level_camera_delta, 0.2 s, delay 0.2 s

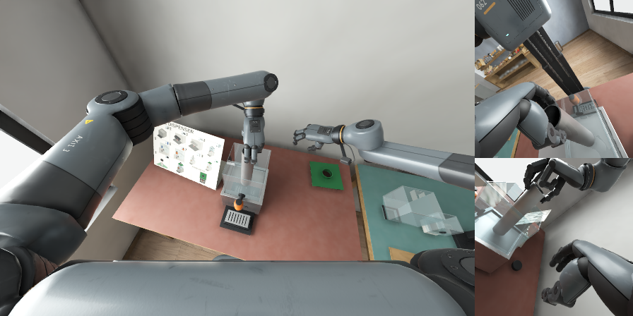R 273 522 434, -7 95 31, -86 -21 47, 44, tips 16 16 124, 26 77 125, 6 77 125, -13 40 66. L 40 477 357, -1 100 0, -8 0 100, 45, tips 17 -16 124, 26 -76 125, 6 -78 125, -14 -43 56. Base. Head 0 55. Camera 842, 0 82 57, 100 0 0

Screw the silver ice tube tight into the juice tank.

R500500500500500500501t500500500i500500500m500500500r500500500 L501500499501411500510t500505500i500494500m500496500r500501504 B500500500
